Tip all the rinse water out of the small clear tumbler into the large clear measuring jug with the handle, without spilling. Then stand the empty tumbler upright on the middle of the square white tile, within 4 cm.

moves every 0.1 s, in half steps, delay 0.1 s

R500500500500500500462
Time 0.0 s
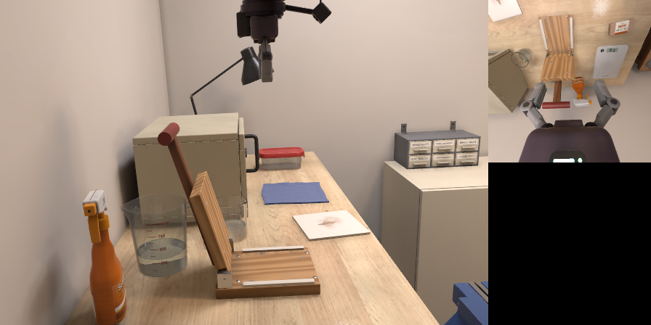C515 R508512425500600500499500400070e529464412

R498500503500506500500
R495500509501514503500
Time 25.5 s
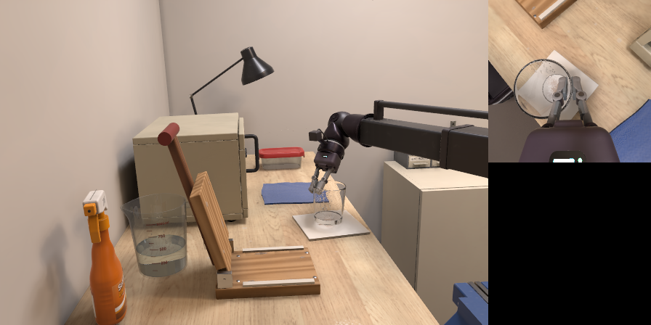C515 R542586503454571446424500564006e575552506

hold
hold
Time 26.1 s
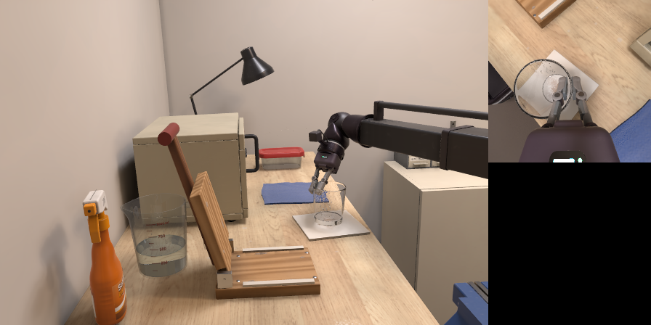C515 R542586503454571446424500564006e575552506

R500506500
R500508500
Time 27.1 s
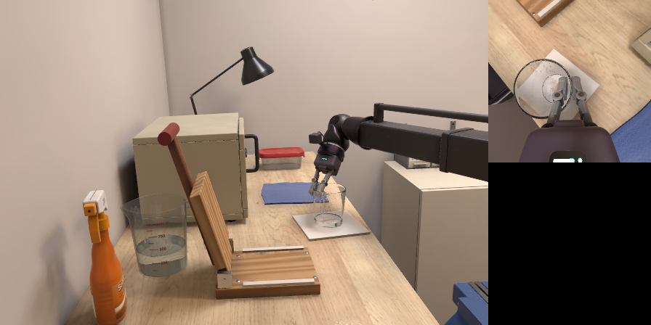C515 R542588503454571446424500564006e575553506

hold
hold
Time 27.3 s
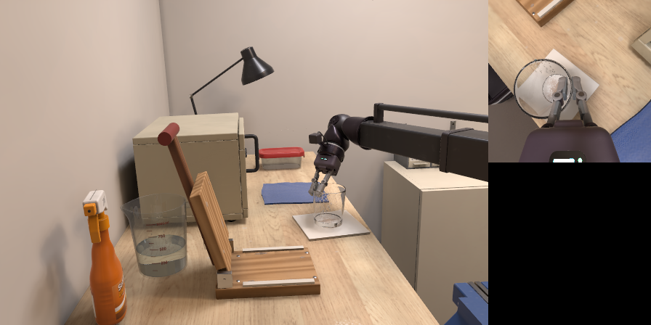C515 R542587502454571446424499564009e575553506

hold
hold
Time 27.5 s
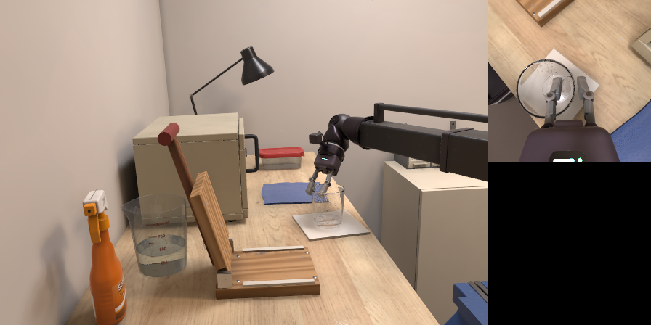C515 R542587502454571446424500564032e575553506

hold
hold
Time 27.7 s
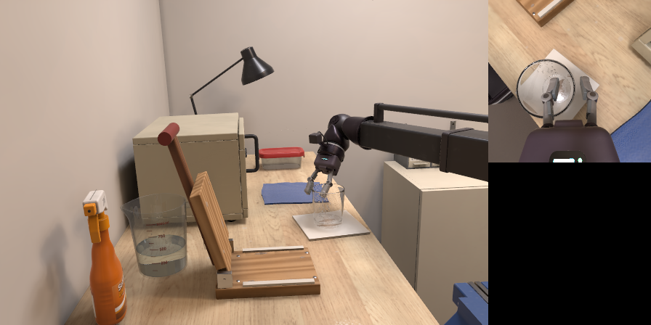C515 R542587502454571446424500564032e575553506

hold
hold
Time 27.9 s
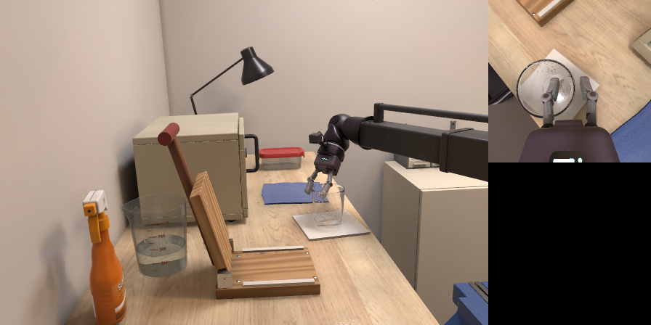C515 R542587503454571446424500564032e575553506

hold
hold
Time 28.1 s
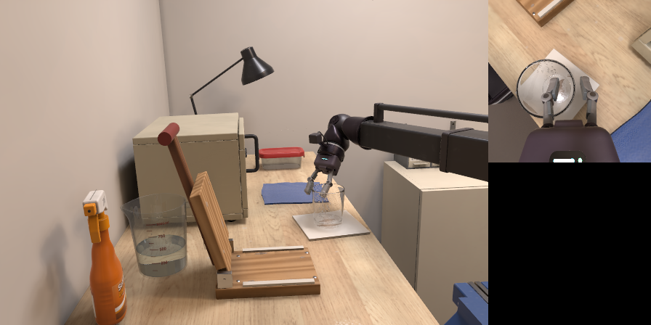C515 R542587503454571446424500564032e575553506

R498500499
hold
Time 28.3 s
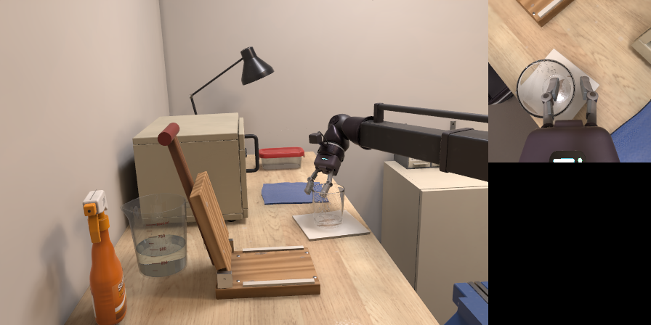C515 R542587502454571446424500564032e575553506

hold
hold
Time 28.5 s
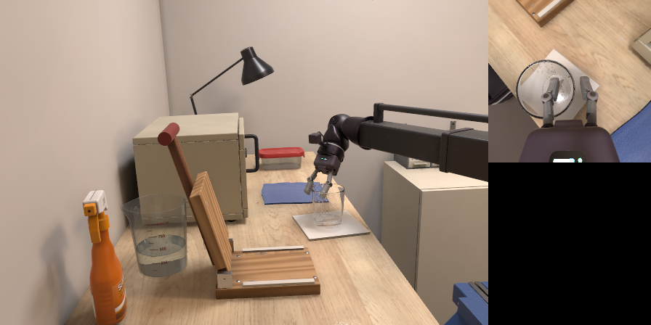C515 R542587502454571446424500564032e575553506

R500494500
R500482500e500482500
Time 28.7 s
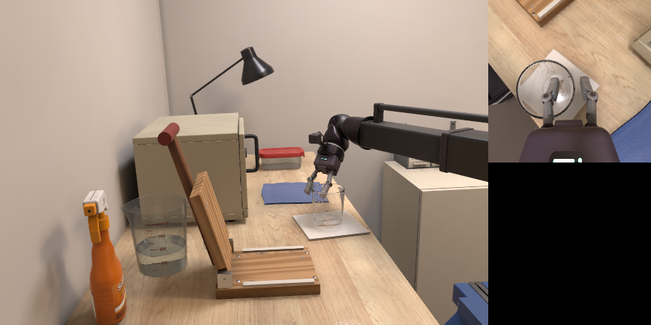C515 R542587502454571446424500564032e575553506

R500466500e499468502
R500452500e501458503
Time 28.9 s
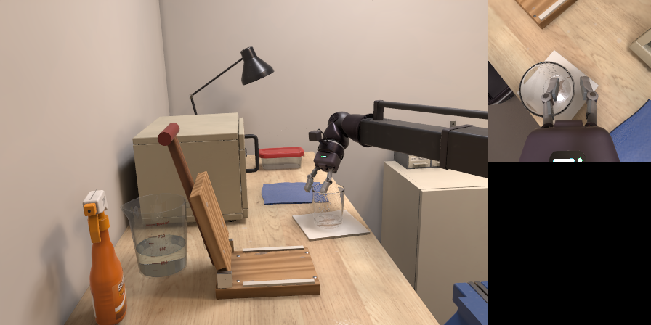C515 R542585502454571446424500564032e575551506

R500442500e502456504
R500446500e502456504
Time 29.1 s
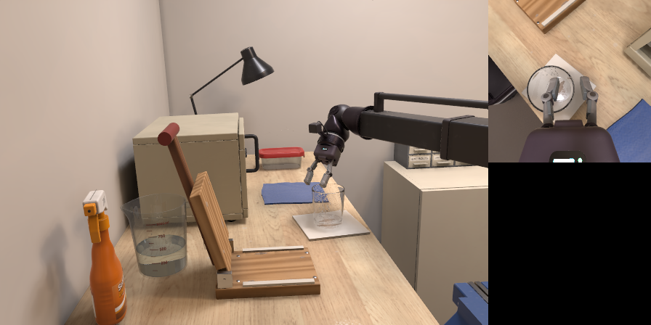C515 R542580502454570446424500564032e575547506

R500446500e501456503
R500446500e501456503
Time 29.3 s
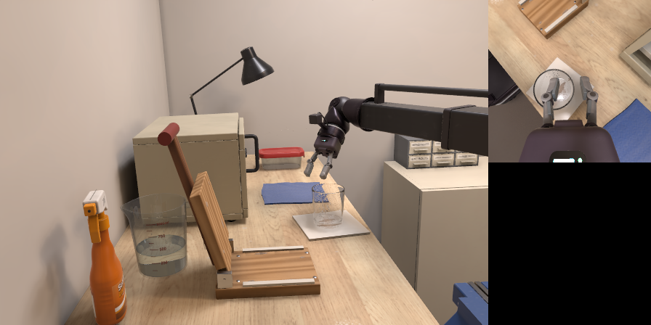C515 R542573502453569445424500564032e575539506

R500450500e499456502
R499452502e498456499
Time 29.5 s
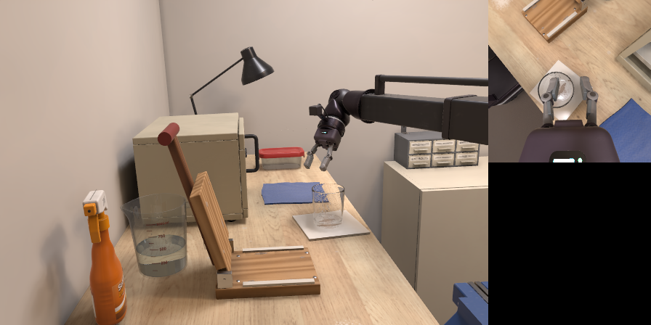C515 R542568502454569445424500564032e575534506

R498460499e497456498
R500476500e498472496
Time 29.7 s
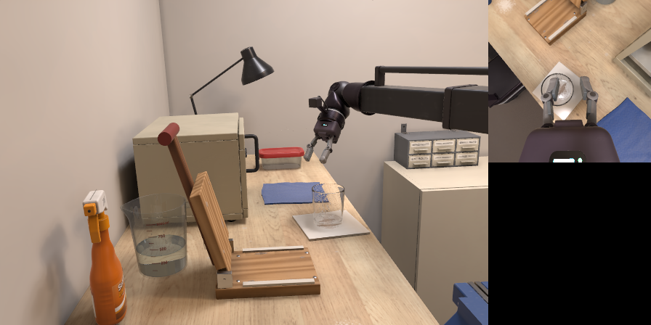C515 R542563503454570446424500564032e575529506

R500492500
hold
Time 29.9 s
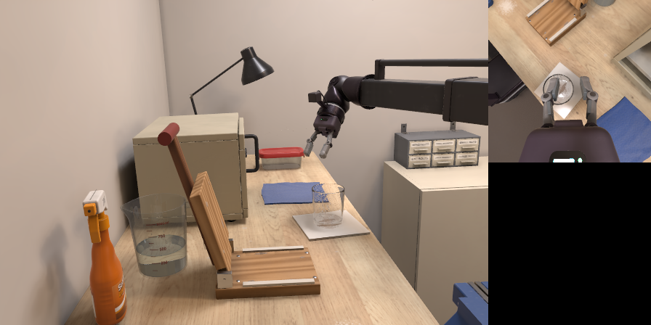C515 R542562502454571446424500564032e575528506

hold
hold
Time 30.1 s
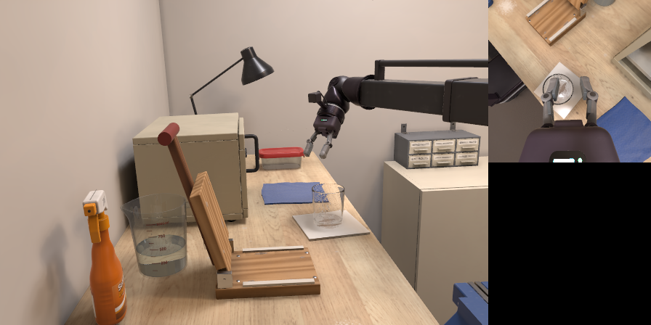C515 R542563503454571446424500564032e575528506

hold
hold
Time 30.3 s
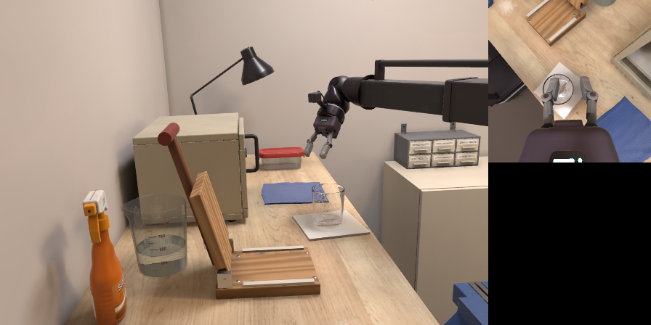C515 R542563503454571446424500564032e575528506

hold
hold
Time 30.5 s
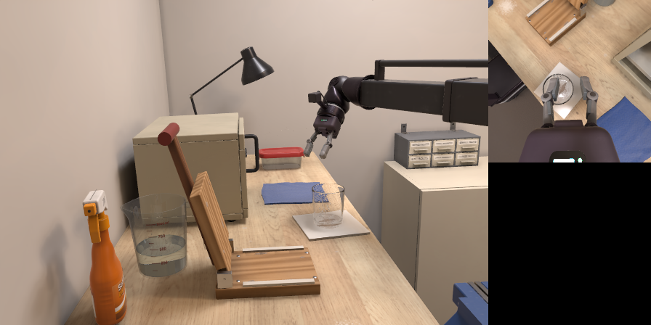C515 R542563503454571446424500564032e575528506

hold
hold
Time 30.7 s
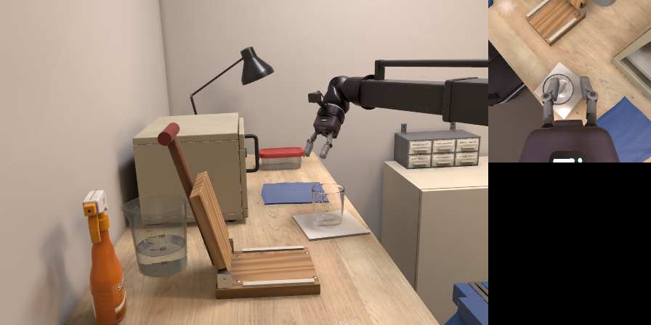C515 R542563503454571446424500564032e575528506

hold
hold
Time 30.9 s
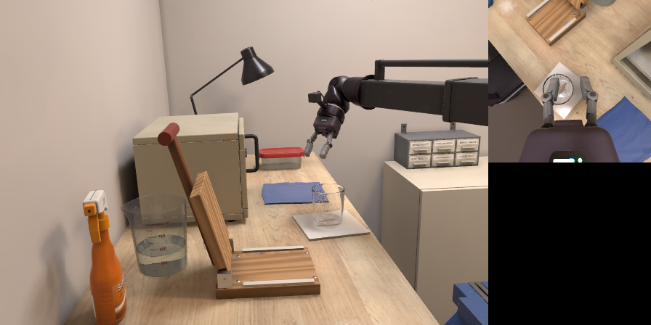C515 R542563503454571446424500564032e575528506

hold
hold
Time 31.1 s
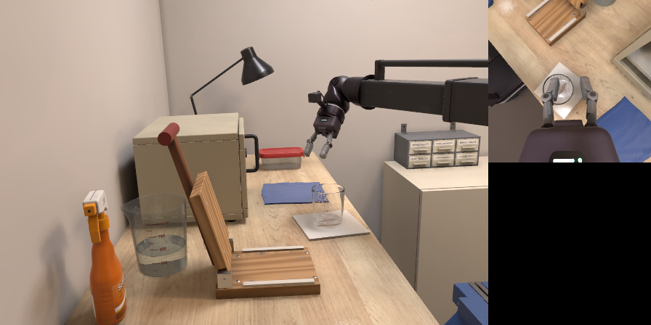C515 R542563503454571446424500564032e575528506

hold
hold
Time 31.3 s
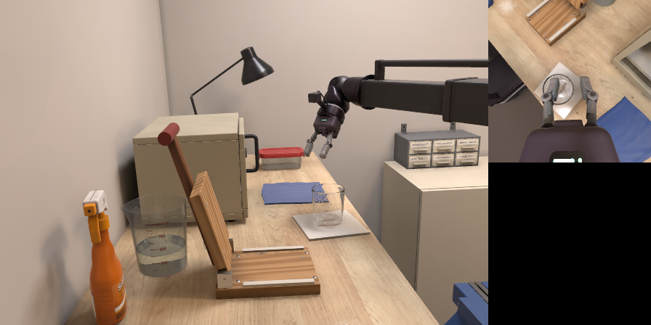C515 R542563503454571446424500564032e575528506

done
